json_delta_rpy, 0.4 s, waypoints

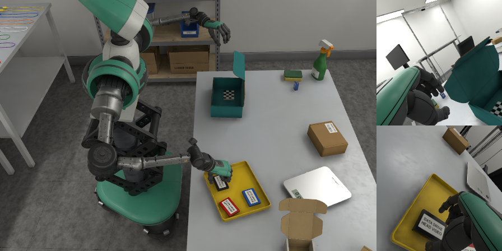R 460 -370 785, -1 -1 -100, 94 34 -1, 41, tips 15 8 125, 15 85 125, 6 43 74, -10 40 66, -22 39 60. L 476 376 978, 41 -44 -80, -70 40 -59, 28, tips 15 -25 125, 21 -68 125, 4 -68 126, -13 -69 121, -27 -71 109. Base. Camera 440 -1217 1917, -8 71 -70, 100 5 -6

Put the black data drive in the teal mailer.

{"right": {"position": {"x": 0.0, "y": 0.4, "z": -15.1}, "rotation": {"roll": -0.1, "pitch": -0.1, "yaw": 0.5}, "thumb": {"thumb_x": 0.0, "thumb_y": -0.3, "thumb_z": 0.0}, "index": {"index_x": 0.0, "index_y": 0.2, "index_z": 0.0}, "middle": {"middle_x": 0.0, "middle_y": 0.0, "middle_z": 0.1}, "ring": {"ring_x": 0.0, "ring_y": 0.0, "ring_z": 0.1}, "little": {"little_x": 0.2, "little_y": 0.0, "little_z": 0.1}}, "left": {"position": {"x": -0.2, "y": -0.2, "z": 0.2}, "grip": 0.29, "index": {"index_x": 0.0, "index_y": -0.5, "index_z": 0.0}, "middle": {"middle_x": 0.0, "middle_y": -0.6, "middle_z": 0.1}, "ring": {"ring_x": 0.0, "ring_y": -0.6, "ring_z": 0.1}, "little": {"little_x": 0.1, "little_y": 0.2, "little_z": 0.4}}, "base": {"forward": -0.2, "left": 0.3, "turn_left": 0.0}}
